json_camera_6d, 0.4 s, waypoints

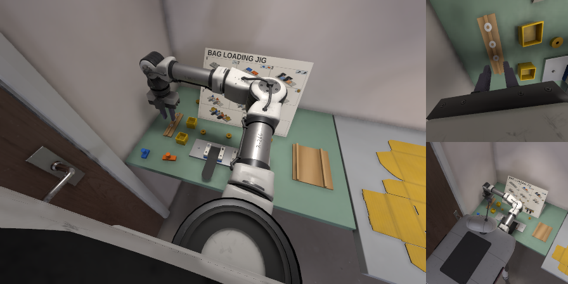R -190 -109 678, -1 60 80, 96 22 -16, 28. Base. Camera 1375, 0 -59 -81
{"arm": {"position": [-0.190, -0.109, 0.678], "rotation": [0.267, -0.768, 0.583, 0.964, 0.216, -0.157], "gripper": 0.028}, "base": [0.000, 0.000, 0.000]}

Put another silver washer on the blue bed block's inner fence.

{"arm": {"position": [-0.192, -0.082, 0.719], "rotation": [0.267, -0.770, 0.579, 0.964, 0.218, -0.153], "gripper": 0.028}, "base": [0.000, 0.000, 0.000]}
